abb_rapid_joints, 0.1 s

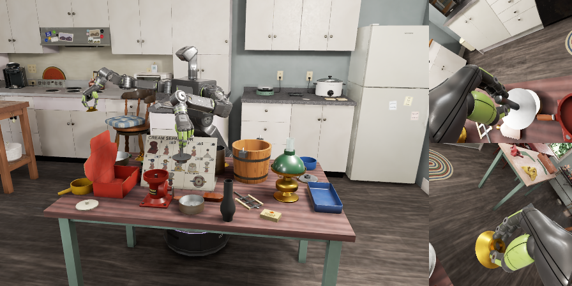R joints 98 46 -79 84 61 -89 60, 606 -302 378, 0 0 -100, 90 -43 0, 20, tips 16 28 124, 24 60 125, 6 64 124, -10 43 56, -22 42 51. L joints 80 54 -62 68 42 -94 66, 582 524 307, -1 0 -100, -46 -89 1, 7, tips 15 -33 124, 23 -57 126, 6 -54 125, -10 -43 56, -22 -42 51. Torso joints 431. Base. Camera 1487 1588 748, -69 -66 -30, -69 73 1
T_ROB_R: MoveAbsJ [98.3,45.9,-79.4,84.0,61.0,-89.2,60.0], vmax, fine, tool0;
T_ROB_R: g_MoveTo 19.6;
T_ROB_R: Set_thumb [15.7,27.8,123.8];
T_ROB_R: Set_index [24.0,60.5,124.9];
T_ROB_R: Set_middle [6.3,64.3,124.4];
T_ROB_R: Set_ring [-10.4,43.3,55.7];
T_ROB_R: Set_little [-22.1,42.1,51.0];
T_ROB_L: MoveAbsJ [80.4,54.3,-61.5,67.8,41.6,-93.7,66.2], vmax, fine, tool0;
T_ROB_L: g_MoveTo 7.3;
T_ROB_L: Set_thumb [15.1,-33.4,124.1];
T_ROB_L: Set_index [23.1,-57.1,125.5];
T_ROB_L: Set_middle [6.1,-54.2,125.1];
T_ROB_L: Set_ring [-10.1,-43.2,55.7];
T_ROB_L: Set_little [-21.9,-41.8,51.1];
Set_torso [431.2];
Set_base [0.0,0.0,0.0];

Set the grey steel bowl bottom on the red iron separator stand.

T_ROB_R: MoveAbsJ [98.3,45.9,-79.4,83.9,61.0,-89.1,59.9], vmax, fine, tool0;
T_ROB_R: g_MoveTo 4.4;
T_ROB_R: Set_thumb [16.3,35.7,121.9];
T_ROB_R: Set_index [23.0,55.3,123.2];
T_ROB_R: Set_middle [6.2,61.3,123.3];
T_ROB_R: Set_ring [-10.6,43.0,55.8];
T_ROB_R: Set_little [-21.4,41.3,51.8];
T_ROB_L: MoveAbsJ [80.9,51.3,-61.7,66.9,40.5,-95.3,68.0], vmax, fine, tool0;
T_ROB_L: g_MoveTo 0.0;
T_ROB_L: Set_thumb [15.2,-48.6,119.9];
T_ROB_L: Set_index [22.1,-47.9,122.3];
T_ROB_L: Set_middle [5.8,-47.8,121.9];
T_ROB_L: Set_ring [-10.2,-43.5,55.4];
T_ROB_L: Set_little [-21.5,-41.8,51.2];
